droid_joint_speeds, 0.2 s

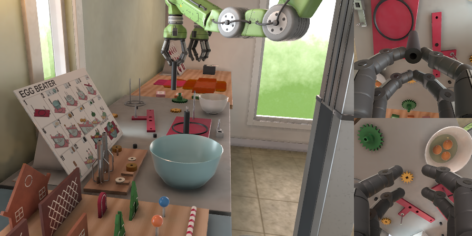R joints 38 -6 84 36 119 149 -65, 437 -477 1087, 0 0 -100, -83 56 0, 25, tips 18 -21 147, 18 20 146, -18 20 146, -18 -21 146. L joints -38 26 50 37 117 151 -18, 506 -140 1104, 0 1 -100, 99 11 0, 14, tips 19 15 146, 18 -15 146, -18 -5 145, -18 5 145. Torso joints 835. Base. Camera 313 1099 1269, 13 -94 -31, -99 -15 3

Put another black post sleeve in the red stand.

[0.00, 0.01, -0.01, 0.01, -0.01, 0.02, -0.01, 0.80, 0.000, 0.000, 0.000, 0.000, 0.000, 0.000, 0.000, 0.000, 0.000, 0.000, 0.000, 0.000, -0.46, 0.42, -0.42, -0.11, 0.16, -0.25, 0.29, 1.00, 0.000, 0.000, 0.000, 0.000, 0.000, 0.000, 0.000, 0.000, 0.000, 0.000, 0.000, 0.000, -0.002, 0.000, 0.000, 0.00]
